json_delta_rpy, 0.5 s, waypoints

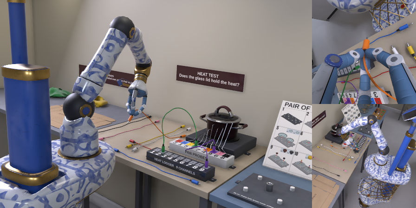R 372 -30 191, -60 -19 -78, 74 24 -63, 3, tips 0 -8 147, 8 5 147, -7 7 147. Base. Camera -822 -814 590, 84 48 -24, 50 -87 4

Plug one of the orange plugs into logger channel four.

{"arm": {"position": {"x": 10.5, "y": -33.7, "z": 24.8}, "rotation": {"roll": 3.8, "pitch": -11.4, "yaw": -0.5}, "grip": 0.01, "thumb": {"thumb_x": 0.0, "thumb_y": -1.3, "thumb_z": -1.1}, "index": {"index_x": -1.5, "index_y": -1.9, "index_z": -0.1}, "middle": {"middle_x": 0.9, "middle_y": -1.6, "middle_z": -0.7}}, "base": {"forward": -0.1, "left": 0.1, "turn_left": 0.0}}
